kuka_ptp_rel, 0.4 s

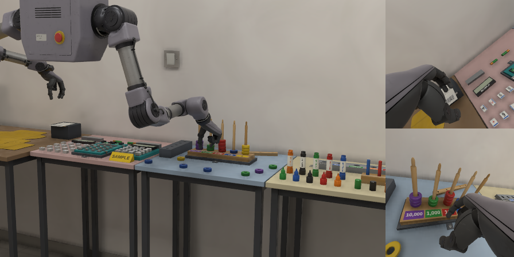R joints -8 19 101 10 -56 43, 458 -374 77, 11 27 -96, 86 -51 -5, 27, tips 15 17 124, 23 76 126, 5 44 74, -11 40 66, -27 38 59. L joints -25 76 120 40 -45 43, 439 462 243, 0 0 -100, -100 0 0, 48, tips 15 -15 124, 23 -78 125, 5 -78 125, -11 -40 66, -27 -38 59. Torso joints 531. Base. Camera -1507 -1339 526, 87 46 -17, 47 -88 1

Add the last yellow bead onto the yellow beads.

R: PTP_REL {A1 -0.99, A2 -17.47, A3 -1.66, A4 -18.85, A5 1.98, A6 2.38}
R: GRIP(27.0)
L: PTP_REL {A1 0.12, A2 -0.26, A3 0.08, A4 -0.02, A5 -0.22, A6 -0.17}
L: GRIP(48.0)
